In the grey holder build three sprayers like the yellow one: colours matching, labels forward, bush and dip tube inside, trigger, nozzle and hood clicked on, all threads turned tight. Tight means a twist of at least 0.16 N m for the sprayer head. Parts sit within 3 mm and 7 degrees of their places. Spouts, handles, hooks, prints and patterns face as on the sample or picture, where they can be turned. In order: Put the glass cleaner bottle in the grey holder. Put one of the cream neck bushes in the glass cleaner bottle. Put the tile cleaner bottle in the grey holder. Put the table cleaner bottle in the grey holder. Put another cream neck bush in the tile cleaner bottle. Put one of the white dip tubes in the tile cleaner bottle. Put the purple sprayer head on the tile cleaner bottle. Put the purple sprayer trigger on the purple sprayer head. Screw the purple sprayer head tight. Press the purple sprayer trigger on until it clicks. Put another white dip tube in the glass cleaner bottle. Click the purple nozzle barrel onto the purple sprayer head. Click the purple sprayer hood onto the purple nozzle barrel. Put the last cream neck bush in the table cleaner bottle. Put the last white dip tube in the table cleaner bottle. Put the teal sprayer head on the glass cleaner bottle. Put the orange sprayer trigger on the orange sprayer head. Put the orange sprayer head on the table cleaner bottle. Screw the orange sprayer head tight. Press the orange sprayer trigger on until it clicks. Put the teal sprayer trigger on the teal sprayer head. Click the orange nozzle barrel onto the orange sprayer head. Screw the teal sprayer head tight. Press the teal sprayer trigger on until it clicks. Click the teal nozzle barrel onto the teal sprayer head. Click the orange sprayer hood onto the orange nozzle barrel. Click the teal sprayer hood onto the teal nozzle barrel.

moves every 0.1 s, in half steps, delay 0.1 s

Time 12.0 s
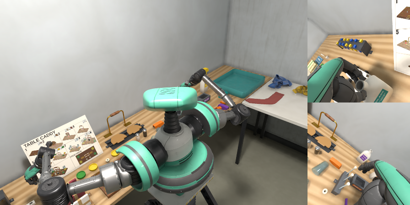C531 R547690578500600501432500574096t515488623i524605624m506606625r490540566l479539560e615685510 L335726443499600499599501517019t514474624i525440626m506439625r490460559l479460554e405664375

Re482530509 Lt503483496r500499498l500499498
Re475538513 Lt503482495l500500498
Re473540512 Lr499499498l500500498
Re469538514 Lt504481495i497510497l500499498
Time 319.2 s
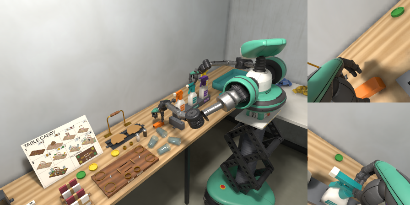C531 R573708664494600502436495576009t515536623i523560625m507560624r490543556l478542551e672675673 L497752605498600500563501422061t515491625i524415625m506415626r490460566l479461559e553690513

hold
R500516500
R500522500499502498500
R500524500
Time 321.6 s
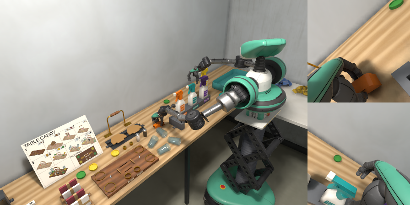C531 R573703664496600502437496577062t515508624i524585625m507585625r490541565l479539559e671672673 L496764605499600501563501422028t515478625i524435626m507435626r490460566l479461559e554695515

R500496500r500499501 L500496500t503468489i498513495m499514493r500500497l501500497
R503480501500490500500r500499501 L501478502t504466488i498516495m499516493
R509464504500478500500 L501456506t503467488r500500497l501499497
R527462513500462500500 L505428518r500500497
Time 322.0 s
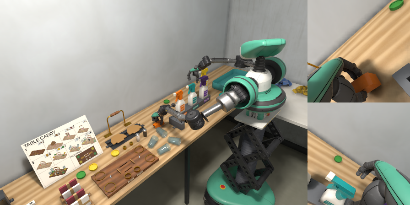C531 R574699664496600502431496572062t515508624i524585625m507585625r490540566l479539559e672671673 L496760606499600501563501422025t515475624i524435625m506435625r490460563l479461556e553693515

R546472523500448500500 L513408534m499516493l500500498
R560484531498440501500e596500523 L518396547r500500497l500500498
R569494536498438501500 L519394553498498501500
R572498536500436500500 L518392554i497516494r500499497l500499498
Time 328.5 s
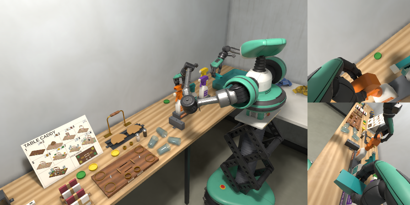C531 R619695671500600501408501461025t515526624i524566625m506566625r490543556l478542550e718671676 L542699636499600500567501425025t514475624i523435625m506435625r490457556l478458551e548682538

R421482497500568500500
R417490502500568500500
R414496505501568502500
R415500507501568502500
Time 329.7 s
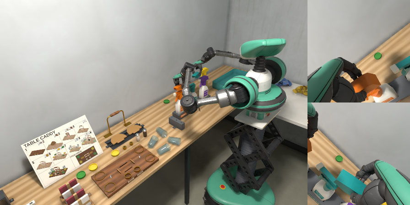C531 R582691672499600500420499560025t515526624i524566625m506566625r490543556l478542550e682667677 L542699636499600500567501425025t514475624i523435625m506435625r490457556l478458551e548682538

R500500500
hold
L500506500
L500518500503498501500
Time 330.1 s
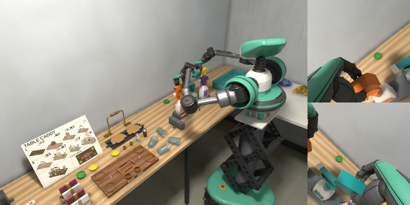C531 R582691672499600500420499560025t515526624i524566625m506566625r490543556l478542550e682667677 L542699636499600500567501425025t514475624i523435625m506435625r490457556l478458551e548682538

L500528500504498500500
L500528500
L500522500
L502520499
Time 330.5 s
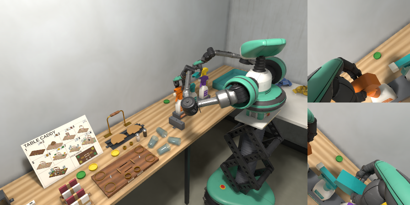C531 R582691672499600500420499559025t515526624i524566625m506566625r490543556l478542550e682667677 L542704636499600502567502426025t514475624i523435625m506435625r490457556l478458551e548684536

L502516499
hold
hold
hold
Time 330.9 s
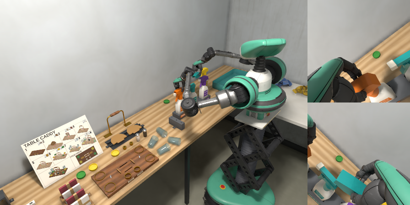C531 R582691672499600500420499559025t515526624i524566625m506566625r490543556l478542550e682667677 L542707636499600502567502426025t514475624i523435625m506435625r490457556l478458551e549685536

L499506498
L497514499e499498494
L497522499
L499524498
L501528497
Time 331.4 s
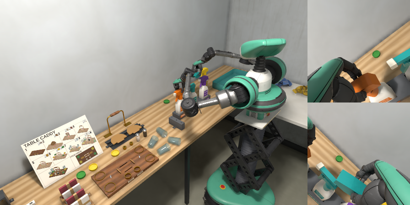C531 R582691672499600500420499559025t515526624i524566625m506566625r490543556l478542550e682667677 L542709636499600502567502426025t514475624i523435625m506435625r490457556l478458551e549685535

L501534497
L499534498t505468488
hold
hold
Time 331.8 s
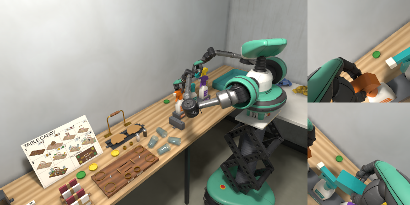C531 R583691671499600501420499559025t515526624i524566625m506566625r490543556l478542550e682667677 L542710636498600503567504426025t514475624i523435625m506435625r490457556l478458551e549686534

L499516498t502483496i499508498m500508497
L499504498t499500500i500500501m500500501
L498502501t500501500i500499500m500499500
L500500500t500501500i500499500m500499500
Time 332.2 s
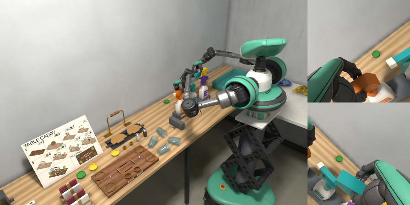C531 R582691672499600500420499560025t515526624i524566625m506566625r490543556l478542550e682667677 L542710636499600502567502426028t514477624i523434626m506434626r490457556l478458551e549686535

L501486497t500501499i500498499m500498499
L502468495t500502500i500497500m500497500
L506448486500508500500t500507500i500491500m500491500r500502504l500502503
L511438469500518500500t501512500i500486500m500486500r500501504l500501503
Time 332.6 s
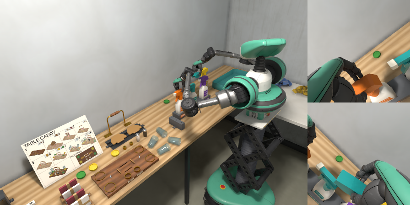C531 R582691672499600500420499559025t515526624i524566625m506566625r490543556l478542550e682667677 L543702634499600502564502424039t514482624i523428625m506427625r490458558l478459552e548684535

R500500500 L514448449498526501500t501511500i500486500m500486500r500502507l500501503
R499502498500502500500 L519466438498530501500l501502505
R490508490500508500500 L516484446497526499500r500500504l501502505
R480516479500518500500t503531489i498483494 L513494461497520499500r500500502
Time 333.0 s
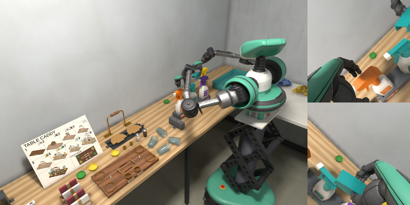C531 R581692671499600500421499561025t515526624i524566625m506566625r490543556l478542550e681667677 L546696624499600501550502414059t514491624i523416625m506416625r490459563l478461557e547680524

R466524471500526500500 L506500481r500500502
R461530466502532499500 L501500493l500500501
R465528469503528501500 Lt500500501
R474518477501520502500 L500500500r500501501
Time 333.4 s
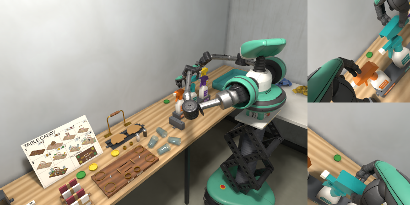C531 R574697665499600501435499576025t515526624i524566625m506566625r490543556l478542550e670668673 L547696621499600500546501411060t515491624i523416625m506416625r490459565l478461559e548680521

R489508488500512500500
R498502496500504500500 Ll501500501
hold
hold
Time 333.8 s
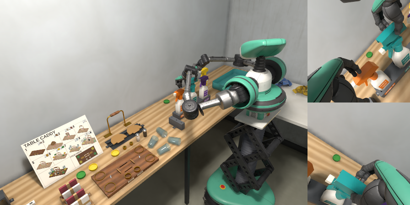C531 R572698663499600501439499579025t515526624i524566625m506566625r490543556l478542550e667669671 L547696621499600500546501411060t514491625i523416625m506416625r490460566l479461560e548680521

hold
hold
R501512502498498501500
R500526504499496503500
R500530504499496503500
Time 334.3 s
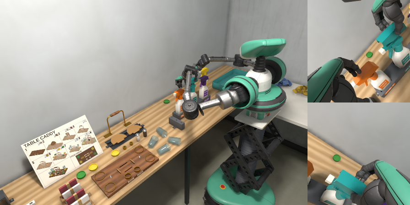C531 R572700663498600500438499579025t515526624i524566625m506566625r490543556l478542550e669670672 L547696621499600500546501411060t514491625i523416625m506416625r490460566l479461560e548680521

R501526502
R500522500e505504502
R502520499
R500510500
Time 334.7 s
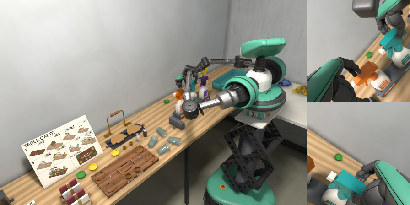C531 R572706664498600500437498578025t515526624i524566625m506566625r490543556l478542550e670672672 L547696621499600500546501411060t514491625i523416625m506416625r490460566l479461560e548680521

hold
R500500500
hold
hold
R499506498
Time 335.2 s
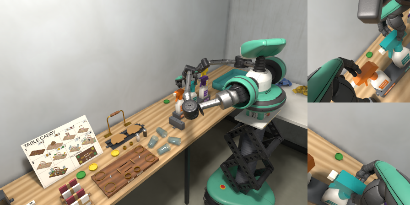C531 R572707664497600500437498578025t515526624i524566625m506566625r490543556l478542550e670672672 L547696621499600500546501411060t514491625i523416625m506416625r490460566l479461560e548680521

R499514498
R499522498
R500526500
R502528499
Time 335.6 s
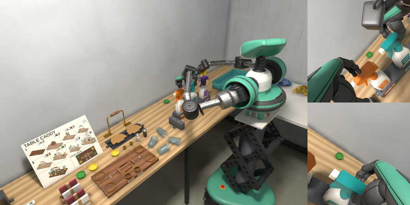C531 R572709664497600501437497578025t515526624i524566625m506565625r490543556l478542550e670673672 L547696621499600500546501411060t514491625i523416625m506416625r490460566l479461560e548680521

R500536500t504532489
R500538500t504532488i498486496m500484494
hold
R500534500
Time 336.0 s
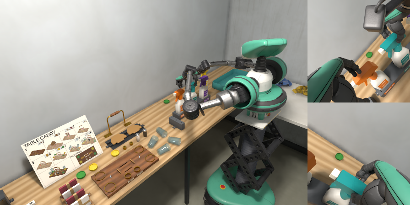C531 R572710664496600501437497578025t515526624i524566625m507565625r490543556l478542550e670674672 L547696621499600501546501411060t514491625i523416625m506416625r490460566l479461560e548680521

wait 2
R500518500t502517495i499493498m499492497 L498488492
R500504500t500500501i500499500m500499500 L503472480
R497502499t500499500i500501500m500501500 L508456468
R499500498t500499500i500502500m500501500 L510448460e499470473
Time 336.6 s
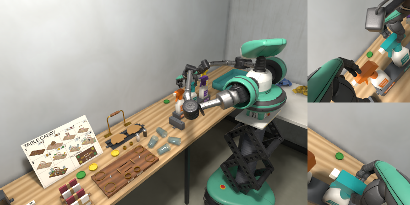C531 R572709664497600500437498578028t515524624i524566625m506566625r490543556l478542550e670674672 L548692618499600500546501411060t514491625i523416625m506416625r490460566l479461560e547677518

R504482498t500499499i500503500m500502500 L511454462
R511456499500498500500t500498500i500503500m500503500e506476506 L510466472
R534434504500494500500t500492500i500508500m500510500r500498504l500498503 L504482486
R564426509500488500500t500488500i500513500m500514500r500499504l500499503 L501494497i501500500
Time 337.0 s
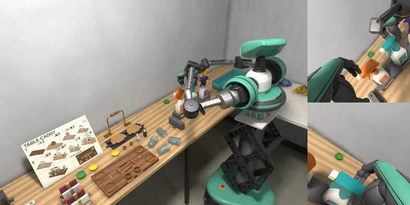C531 R575702664498600500436498576035t515520624i524571625m507571625r490543556l478542551e672670673 L550683611499600501547501411060t514491625i523416625m506416625r490460566l479461560e548673514

R589426514501482497500t500489500i500513500m500513500r500498507l501498506 L501498502
R602430513501478497500l501499503
R609440512499478498500r500500504l500500502
R603454510499480498500r500500502l500500502e608482510
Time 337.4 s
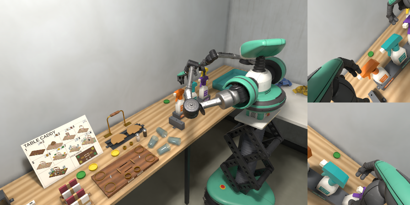C531 R592689666498600501427498568058t514510624i524583625m507583625r490541563l479540556e691666678 L550683611499600500546501411060t514491625i524416625m506416625r490460566l479461560e547673514

R582470508501484497500r500500502e586488504
R556480506501488497500e556494499
R529494503r500499502l500500502e531500499
R508496502499496498500
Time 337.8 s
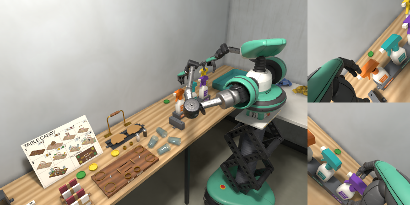C531 R608683668499600501420498560059t514509624i524584625m507584625r490541565l478540558e705665679 L550683611499600500546501411060t514491625i524416625m506416625r490460566l479461560e548673514

hold
Rl501499501
hold
hold
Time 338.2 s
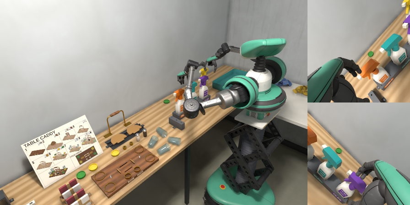C531 R608683668499600501419499559059t514509624i524584625m507584625r490540566l479539560e705664679 L550683611499600500546501411060t514491625i524416625m506416625r490460566l479461560e548673514

hold
hold
hold
hold
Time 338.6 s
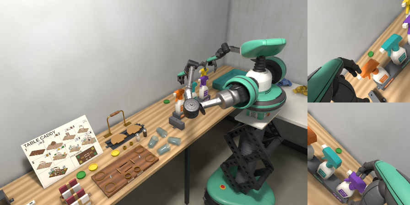C531 R608683668499600501419499559059t514509624i524584625m507584625r490540566l479539560e705664679 L550683611499600500546501411060t514491625i524416625m506416625r490460566l479461560e548673514

hold
hold
hold
hold
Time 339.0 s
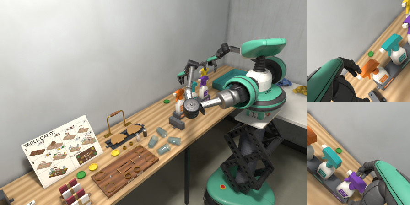C531 R608683668499600501419499559059t514509624i524584625m507584625r490540566l479539560e705664679 L550683611499600500546501411060t514491625i524416625m506416625r490460566l479461560e548673514

done
